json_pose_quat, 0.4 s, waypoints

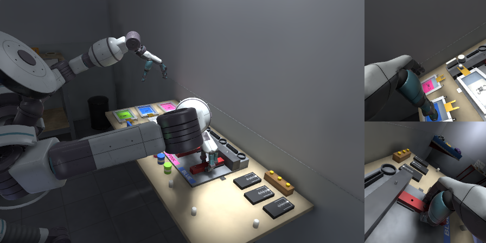R 799 -184 898, 2 0 -100, -3 -100 0, 24, tips 21 35 153, 30 79 155, 6 79 154. L 824 433 1123, 0 0 -100, -100 0 0, 119, tips 22 14 152, 30 -130 154, 6 -130 154. Base. Camera 189 -933 1616, 47 75 -46, 86 -51 4
{"right": {"position": [0.799, -0.184, 0.898], "rotation": [0.000, -1.000, 0.013, -0.008], "gripper": 0.024, "thumb": [0.021, 0.035, 0.153], "index": [0.030, 0.079, 0.155], "middle": [0.006, 0.079, 0.154]}, "left": {"position": [0.824, 0.433, 1.123], "rotation": [0.002, -0.707, 0.708, -0.002], "gripper": 0.119, "thumb": [0.022, 0.014, 0.152], "index": [0.030, -0.130, 0.154], "middle": [0.006, -0.130, 0.154]}, "base": [0.000, 0.000, 0.000]}

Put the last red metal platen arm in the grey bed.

{"right": {"position": [0.802, -0.183, 0.897], "gripper": 0.017, "thumb": [0.022, 0.037, 0.153], "index": [0.030, 0.078, 0.154], "middle": [0.006, 0.080, 0.153]}, "left": {"position": [0.823, 0.433, 1.124]}}
